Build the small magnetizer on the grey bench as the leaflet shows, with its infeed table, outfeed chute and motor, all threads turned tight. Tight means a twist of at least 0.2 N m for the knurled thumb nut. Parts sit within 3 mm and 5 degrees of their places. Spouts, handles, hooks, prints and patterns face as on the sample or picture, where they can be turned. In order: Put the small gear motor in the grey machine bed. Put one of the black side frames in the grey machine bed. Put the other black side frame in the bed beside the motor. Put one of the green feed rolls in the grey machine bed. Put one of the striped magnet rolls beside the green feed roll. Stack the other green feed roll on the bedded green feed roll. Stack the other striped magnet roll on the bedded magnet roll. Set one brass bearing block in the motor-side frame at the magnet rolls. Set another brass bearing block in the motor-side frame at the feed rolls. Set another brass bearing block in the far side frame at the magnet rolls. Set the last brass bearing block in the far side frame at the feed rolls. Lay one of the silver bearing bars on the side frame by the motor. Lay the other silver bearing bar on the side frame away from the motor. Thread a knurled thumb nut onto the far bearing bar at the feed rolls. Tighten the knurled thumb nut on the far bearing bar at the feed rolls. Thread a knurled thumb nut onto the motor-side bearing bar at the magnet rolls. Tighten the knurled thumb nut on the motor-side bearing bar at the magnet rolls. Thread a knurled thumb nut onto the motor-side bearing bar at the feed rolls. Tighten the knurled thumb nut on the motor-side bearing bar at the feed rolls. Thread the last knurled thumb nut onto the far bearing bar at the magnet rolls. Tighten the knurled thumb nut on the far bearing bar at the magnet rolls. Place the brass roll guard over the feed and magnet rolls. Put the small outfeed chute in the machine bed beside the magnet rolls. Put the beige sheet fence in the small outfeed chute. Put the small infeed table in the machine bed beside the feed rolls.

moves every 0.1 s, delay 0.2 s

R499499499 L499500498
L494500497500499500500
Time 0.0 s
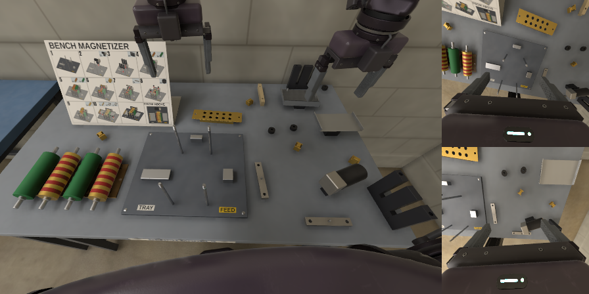C554 R566569334500600500599500512110e598493264 L479560344500600500599500511110e443492274

L485499494500497500500
L472499490500495500500
L460499486500492500500
L454499483500491500500
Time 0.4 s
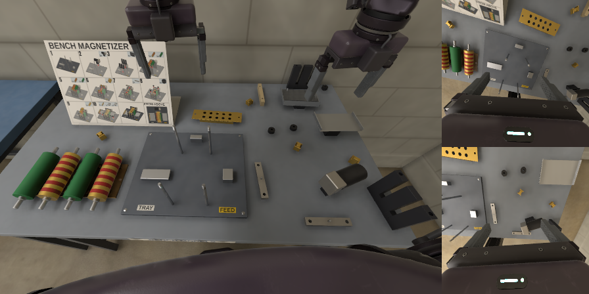C554 R566569334500600500599500512110e597493264 L475560343500600500599500514110e440491273

L452499483500491500500e466498483
L452499483500490500500e469499481
L453498483500490500500e471500481
L453499483500491500500e474502482
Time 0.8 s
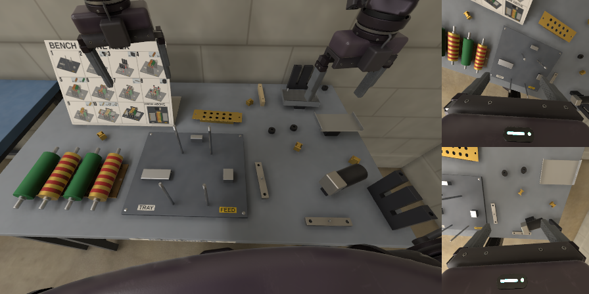C554 R566569334500600500599500512110e598493264 L455560336500600500596500528110e425490267

L454499484500491500500e477503483
L461500486500492500500e483503486
L471499489500494501500
L484499493500497501500
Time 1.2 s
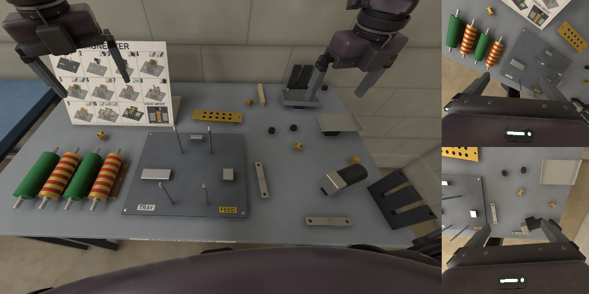C554 R566569334500600500599500512110e598493264 L435559330501600500591499541110e412491258

L495499497
hold
hold
hold
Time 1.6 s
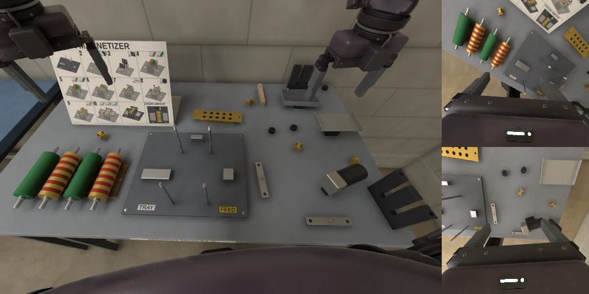C554 R566568334500600500599500512110e598493265 L429559328500600500589500545110e408491254

hold
hold
L499499498
hold
L500499498
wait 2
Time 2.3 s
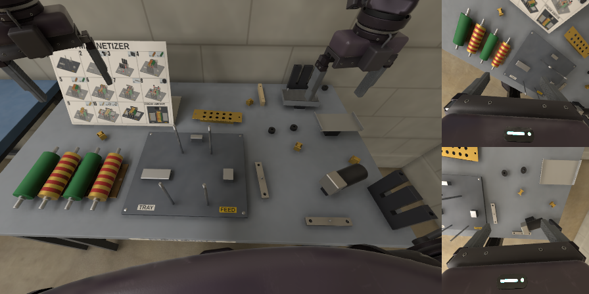C554 R566568334500600500599500512110e598493264 L429559328500600500589500545110e408491254

R500499498
R500495498e499495502 L500496499e501496503
R500489499e499489503 L500489499e501490503
R500483499e499483503 L500483498500499500500e501483503
R500478498e498479502 L499478498e502479502
R500473498e496477501 L499473499e504477502
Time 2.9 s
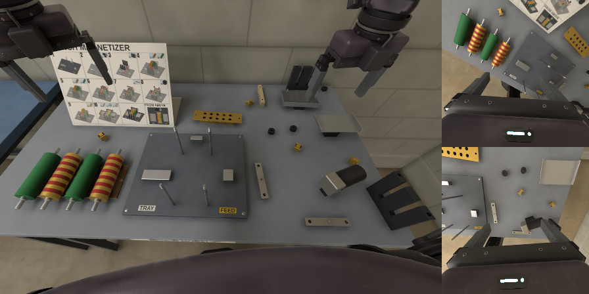C554 R566568334500600500599500512110e598493264 L429559328500600500589500545110e408491254

R499475499e496478502 L500475499e504479503
R499479499e497480503 L500479498e502481503
R500480499e498480503 L500480499e501481503
R500479499e499480502 L500480499e501480503
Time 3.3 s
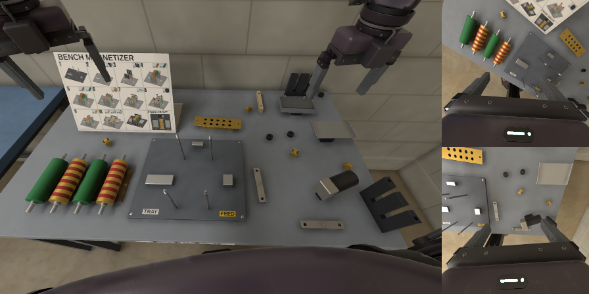C554 R566567334500600500599500511110e597493264 L429557328500600500589500546110e409491254

R500479499e499480502 L500480498e501480502
R500480498e499480503 L499480498e501481502
R500480498e498480503 L499480498e501480503
R500480499e498480503 L500480499e501480503
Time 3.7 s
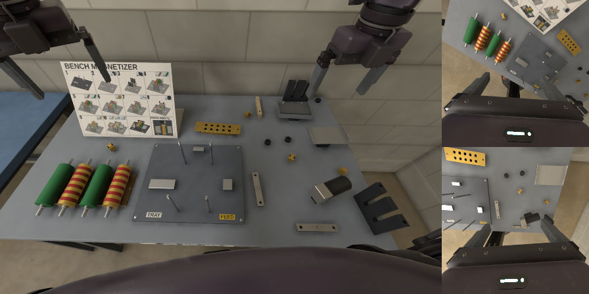C554 R566567334500600500599500512110e597493264 L429557327500600500589500546110e409491254

R500480499e498480503 L500480499e501480503
R500480499e499480503 L500480499e501480503
R500483498e500481503 L500483498e499481503
R500489498e501485504 L500489498e498486503
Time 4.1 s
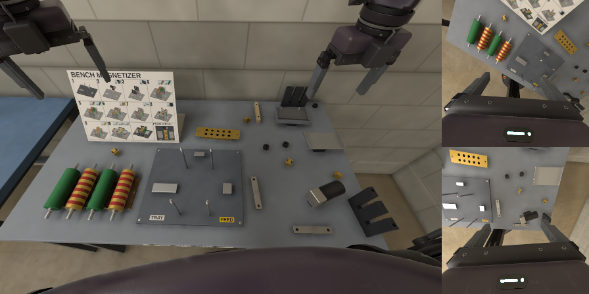C554 R566567334500600500599500512110e597493264 L429557328500600500589500546110e409491254

hold
R499499499
hold
hold
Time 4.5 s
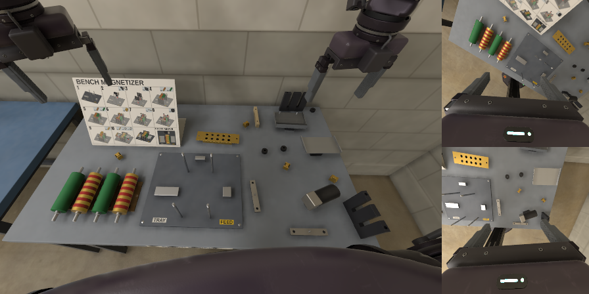C554 R566569334500600500599500512110e598494264 L429559327500600500589500546110e408491254

hold
B500501499
B501509493
B503523483
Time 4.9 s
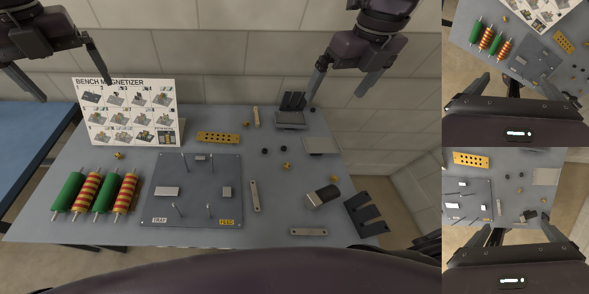C554 R566569334500600500599500512110e598493264 L429559327500600500589500546110e408491254

B505537472
B507545467
B507547465
B506543468
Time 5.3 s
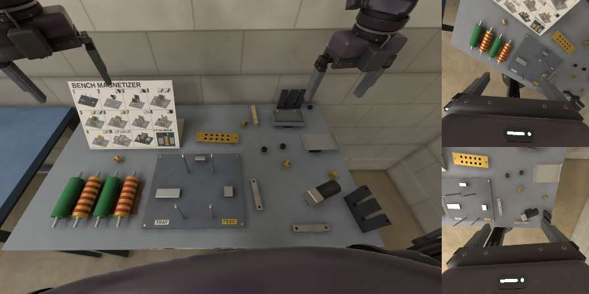C554 R565569334499600500599501511110e595493265 L428559327499600500589501546110e405491254

B505534474
B503520485
hold
hold
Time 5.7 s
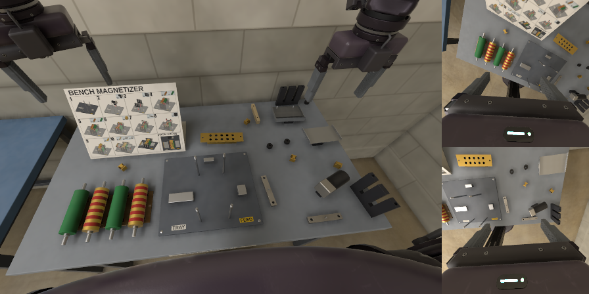C554 R567568334501600500599499512110e601493264 L430560328501600500589499546110e411491254

hold
hold
hold
R495498499
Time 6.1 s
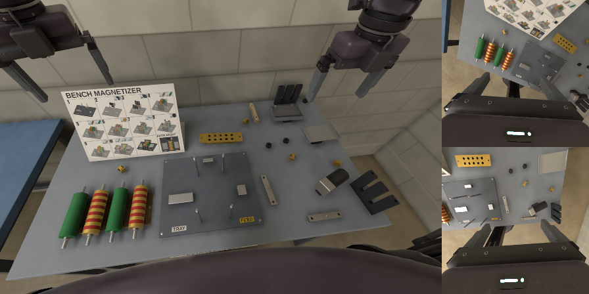C554 R566569334500600500599500511110e597493264 L430559327499600500589500545110e407491254

hold
hold
hold
hold
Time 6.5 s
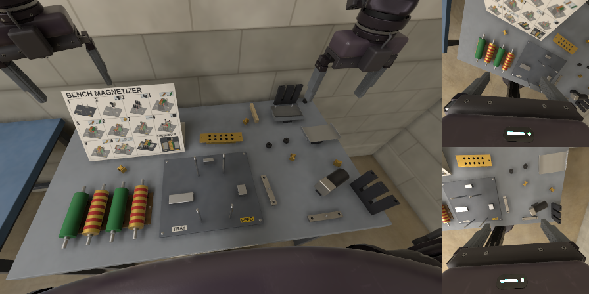C554 R566568334500600500599500512110e598493264 L429559327500600500589500546110e408491254

R501499499
R502498499
R506497499501500500500
R511496500502501501500
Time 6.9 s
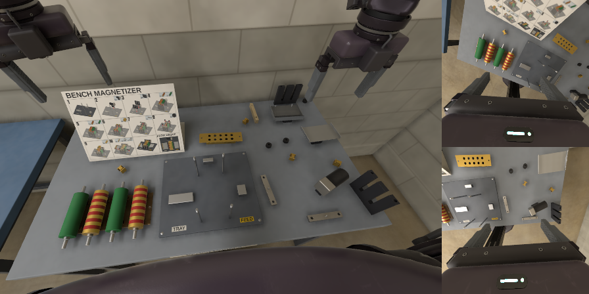C554 R566569334500600500599500512110e598493264 L429559327500600500589500546110e408491254

R516496500503501501500
R520495499503501502500
R524494498503500502500e508502488
R527495498504501502500e508503486
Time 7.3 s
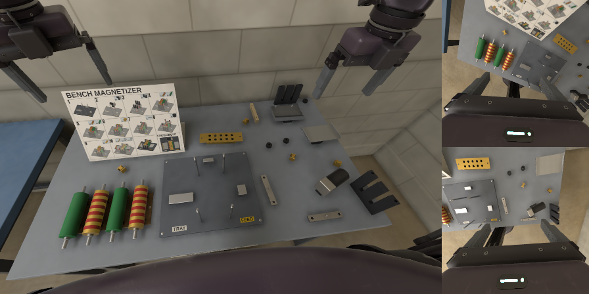C554 R571567335499600502599501511110e601494262 L429559327500600500589500546110e408491254

R529495497504501502500e511505485
R531496496504500503500e513508484
R533498495505500503500e514510483
R534502493505500504500e516513482
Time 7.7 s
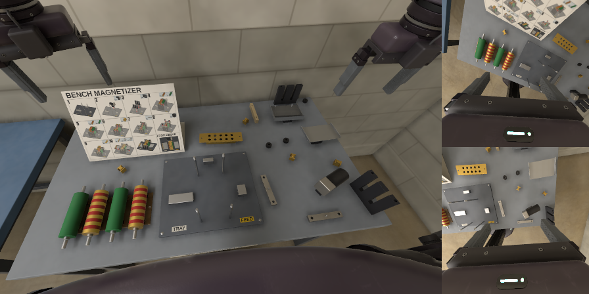C554 R581565334496600507599504510110e606496255 L429559327500600500589500546110e408491254

R534504491505499504500
R534508490505498504500
R531512490504497505500
R528516490504496505500
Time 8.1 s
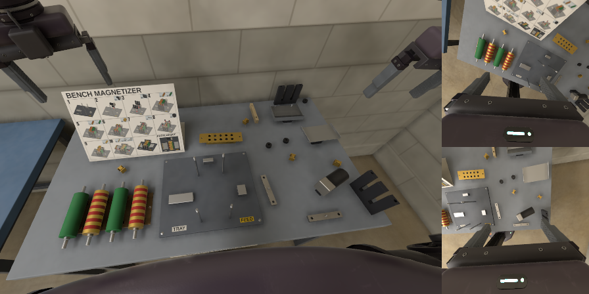C554 R598566332489598515599510511110e613503245 L429559328500600500589500546110e408491254

R524520490505495505500
R519525490505494506500e517530489
R514528491504492506500e517533494
R508531493504490506500e515533498
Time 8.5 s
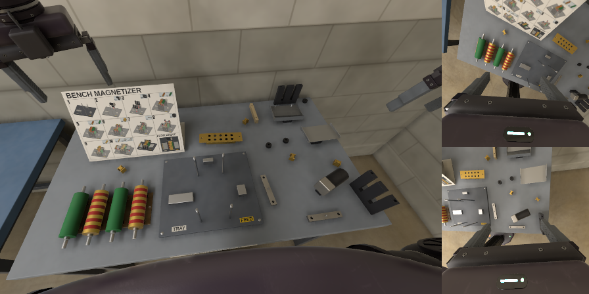C554 R611574328479595521597517518110e620513237 L429559328500600500589500546110e408491254

R502534496504489505500e513533501
R495535499504487504500e512534505
R489535501504485504500e510533510
R483534503505483504500e508532513
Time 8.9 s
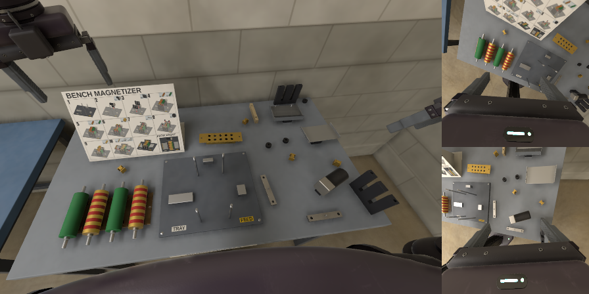C554 R615588326467591523591525533110e627528235 L429559328500600500589500546110e408491254

R479533505505481503500e507532516
R476530507505480502500e505528521
R473528508506479501500e503525523
R472525509506479499500e500520526
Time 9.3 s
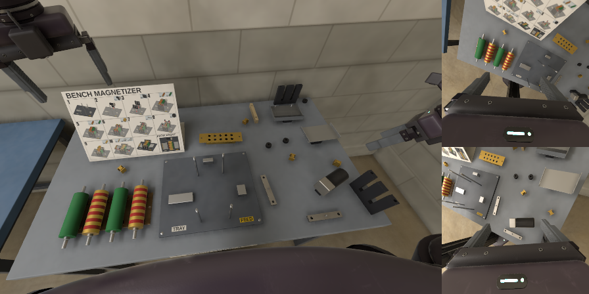C554 R608603328456588519577526558110e631542240 L429559328500600500589500546110e408491254

R472521509506478498500e499514528
R472518508506477497500e497510528
R475515508506477496500e496509529
R478512508506477495500e495506528
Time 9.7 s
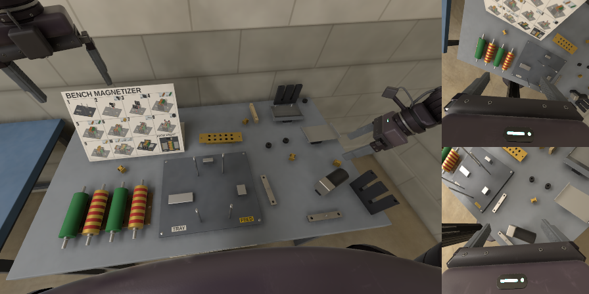C554 R597615332451586511554520582110e631550250 L429559328500600500589500546110e408491254

R482509508507477494500e493499528 Le501500503
R486506509507478492500e494494525
R489504509507477491500e491490526
R494501508506479491500e490488524
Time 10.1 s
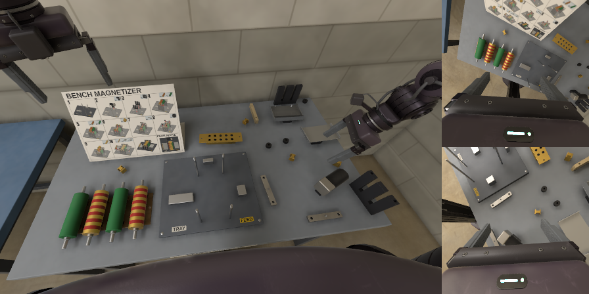C554 R587621336454589502524510597110e629553261 L429559327500600500589500546110e408491254

R499500507505481491500e491487521
R502498507505482490500e491486519
R505496507504484490500e491484517
R508494506504486490500e491483514
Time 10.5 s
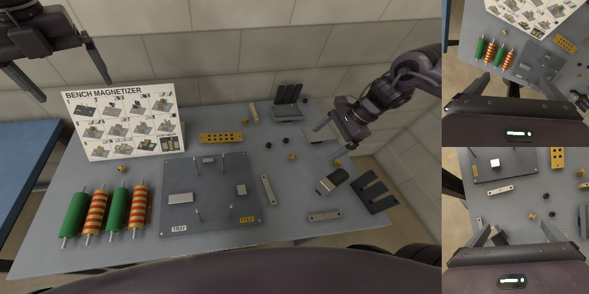C554 R585622340467594498491499600110e626547270 L429559327500600500589500546110e408491254

R510492506504487490500e492484511
R511492505503488491500e492484510
R511492505502489492500e492486510
R511491504502491492500e493486507
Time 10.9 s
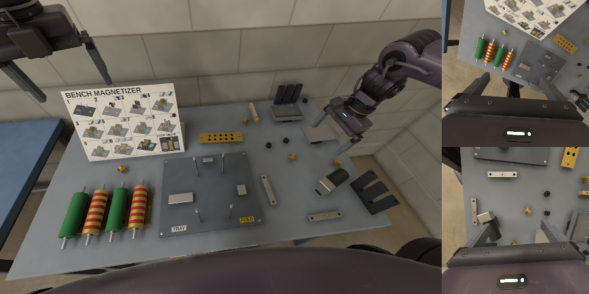C554 R589620344482598498468496595110e623541275 L429559327500600500589500546110e408491254

R511492503502493493500e494487505
R509492503502494494500e494489505
R508493502501495495500e494491506
R506494500500496496500e495493505
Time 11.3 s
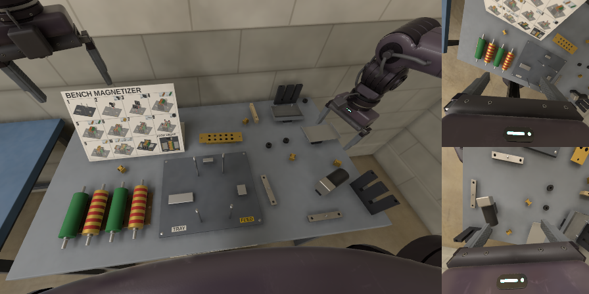C554 R594617346494600499455498589110e621535277 L429559327500600500589500546110e408491254

R503496500e497495503
R501498499501499499500e498497502
hold
hold
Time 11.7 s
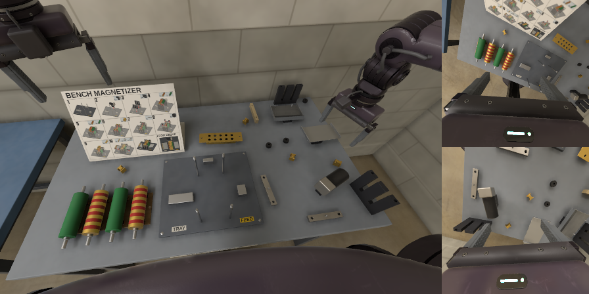C554 R597615347499600499450500586110e619532278 L429559327500600500589500546110e408491254

hold
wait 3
R498498498
hold
hold
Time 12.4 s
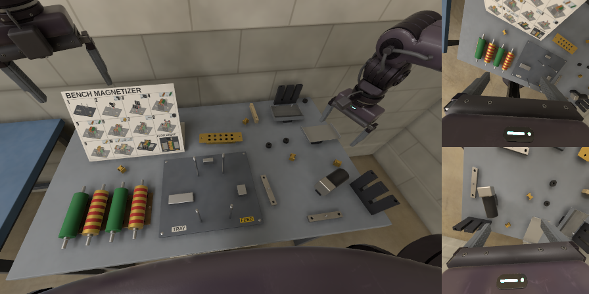C554 R597615347500600500449500586110e619532278 L429559327500600500589500546110e408491254

R499499498
hold
R500501496500500500462 L498500499
R500506491 L496501499
R501514484 L496501498
R502522476
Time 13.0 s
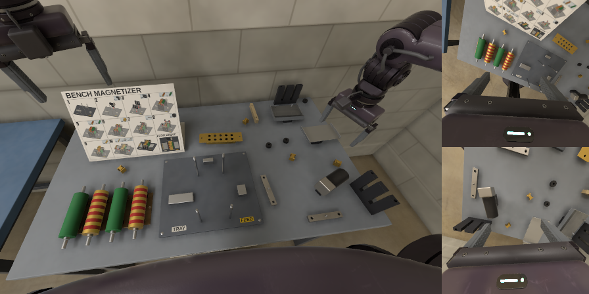C554 R597615347500600500449500586110e620532277 L429559327500600500589500546110e408491254

R503528469
R505530466e514529478
R508530466e513531475
R511529467e511527475
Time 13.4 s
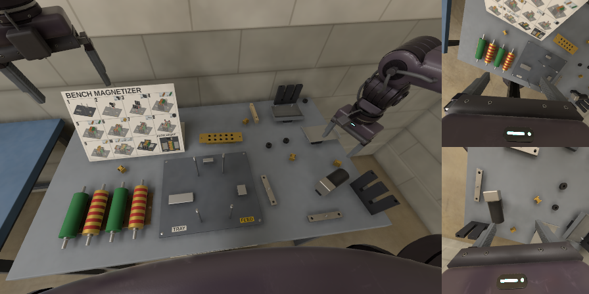C554 R598623339500600500449500586086e625539270 L428560327500600500589500546110e407492254

R511526473e507520477
R508520481
R504513490
R501506496
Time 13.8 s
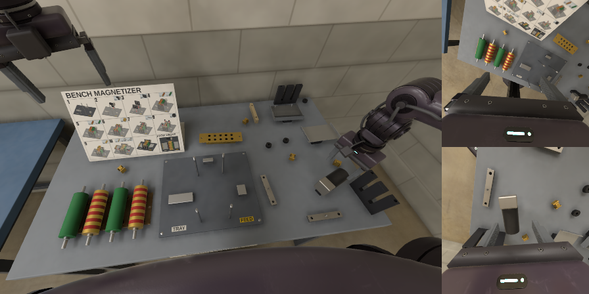C554 R602638324500600500449500586072e630552258 L428559328500600500589500546110e407492254

hold
hold
hold
hold
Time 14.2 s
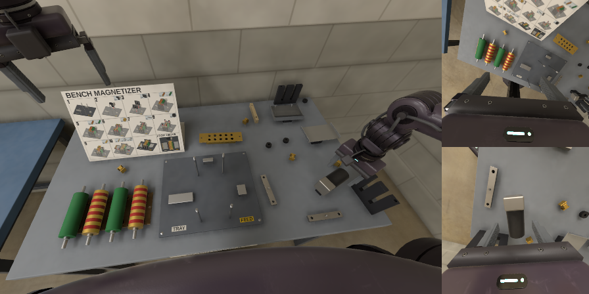C554 R604641322500600500449500586072e630553256 L428559328500600500589500546110e407492254

R499499498
L498499498
hold
hold
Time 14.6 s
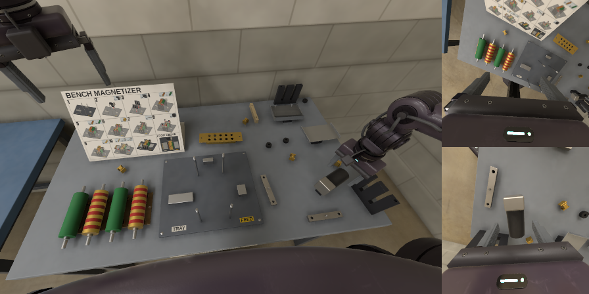C554 R604641322500600500449500586072e630553256 L428559328500600500589500546110e407492254

hold
R499507499 L499500498
R499517499
R499526500
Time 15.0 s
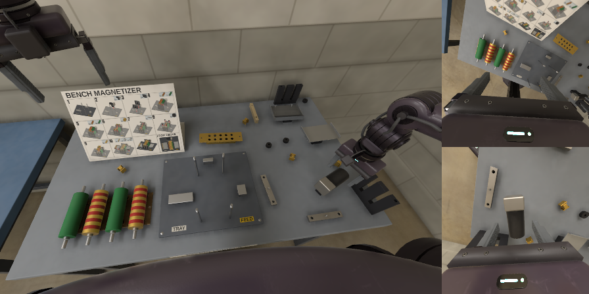C554 R604642322500600500449500586072e630553256 L428559327500600500589500546110e407492254

R499530500500501500500
R499525499e497502512 Le502500503
R499516499
R500508498
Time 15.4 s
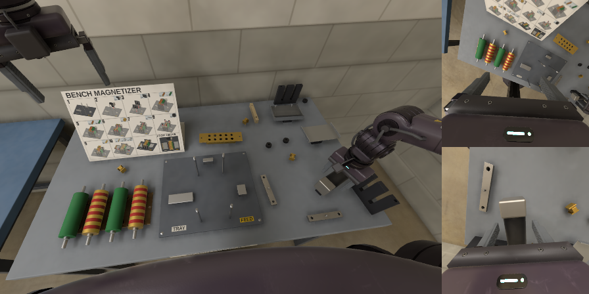C554 R603654322500600499450500586072e629552260 L428559327500600500589500546110e407492254

hold
hold
R499498499500500500460
R499499499500500500460
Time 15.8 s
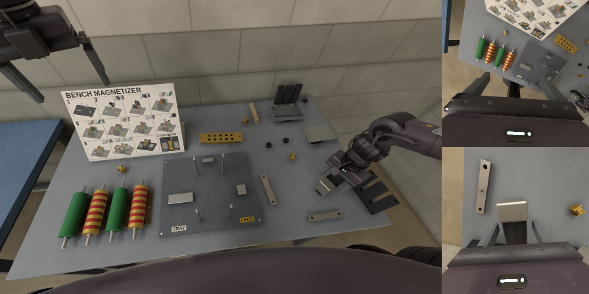C554 R603657322500600500450500586072e629553261 L428559327500600500589500546110e407492254

R499499499500500500460
hold
hold
R499499499500500500460
R499499499500500500490
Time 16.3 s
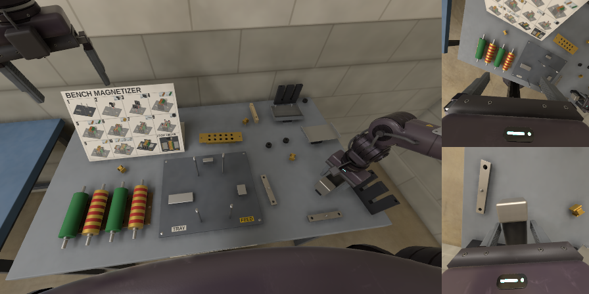C554 R603657322500600500450500586057e629553261 L428559327500600500589500546110e407492254

R499499499500500500490
R499499499500500500490
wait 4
R499488499
R498477499500499500500
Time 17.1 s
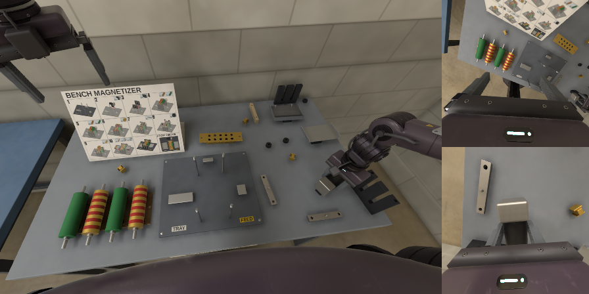C554 R603657322500600500450500586050e629553261 L428559327500600500589500546110e407492254

R491469503501494500500
R484465504501488500500
R480467505500484500500
R478473506500482500500
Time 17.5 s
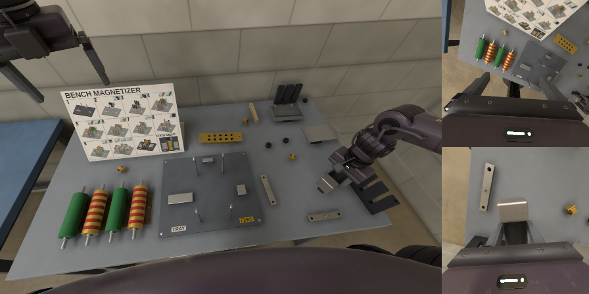C554 R602650322500600500446500584050e629553259 L428559327500600500589500546110e407491253

R476478507500482500500
R476481507500482500500
R475484507500481500500
R475485507501481500500
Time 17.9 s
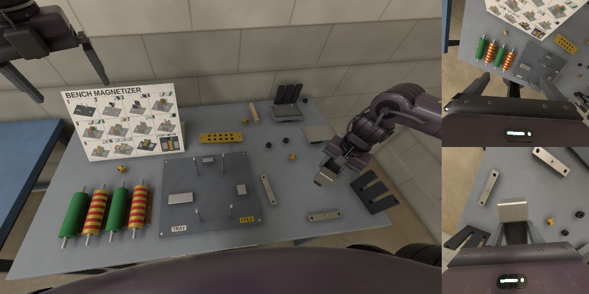C554 R593639325500600499427500568050e628551264 L428559327500600500589500546110e407492253

R473486507501482500500
R472488507500482500500
R471490508500481500500
R471491509500482500500e485485525
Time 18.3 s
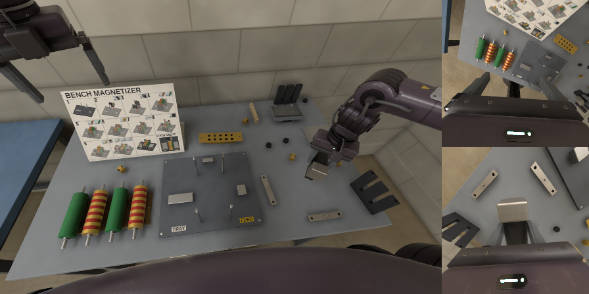C554 R584634328500600500412500547050e625548271 L428559327500600500589500546110e407491253

R470492508500482500500e482482526
R471491508501482500500e482487524
R470492508501482500500e481490524
R469494508500482500500e480491524
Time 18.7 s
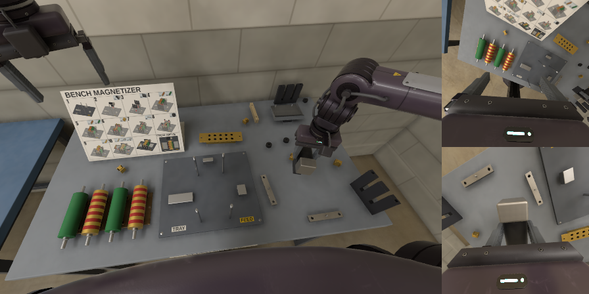C554 R570631333500600499401500517050e619542282 L428559327500600500589500546110e407491253

R469494509500481500500e476492525
R469494509500481500500e476493523
R469494508500482501500e476493521
R469494508501482501500e474493520
